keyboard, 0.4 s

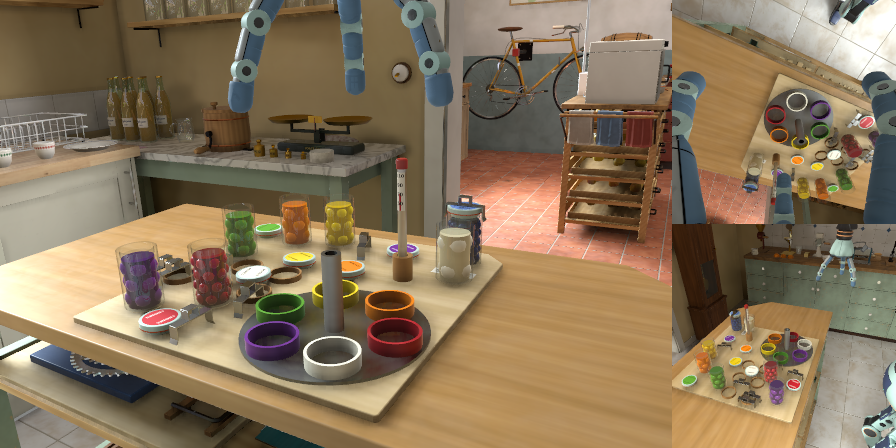R 5 28 449, 0 100 0, -79 0 61, 142, tips 0 -82 147, 71 41 147, -71 41 147. Base. Camera 366, -1 30 95, 100 4 0

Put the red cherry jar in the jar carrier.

B 62 65 3.4
